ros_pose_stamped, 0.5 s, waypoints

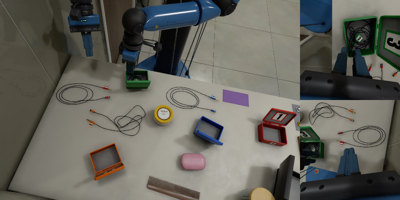R 415 -218 145, 50 26 -83, 51 -86 3, 0. L 360 -82 55, 6 -2 -100, 99 11 6, 18. Base. Camera 805 103 714, -46 -9 -89, -34 94 8
right_pose: {position: {x: 0.4150, y: -0.2180, z: 0.1445}, orientation: {x: -0.920, y: -0.259, z: -0.287, w: 0.063}}
right_gripper: {position: 0.0000}
left_pose: {position: {x: 0.3595, y: -0.0824, z: 0.0551}, orientation: {x: 0.666, y: 0.745, z: 0.014, w: 0.031}}
left_gripper: {position: 0.0180}
base: {forward: 0.0000, left: 0.0000, turn_left: 0.000}

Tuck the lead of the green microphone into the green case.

right_gripper: {position: 0.0047}
left_pose: {position: {x: 0.3603, y: -0.0831, z: 0.0522}, orientation: {x: 0.668, y: 0.744, z: 0.014, w: 0.032}}
base: {forward: -0.0001, left: 0.0001, turn_left: 0.000}
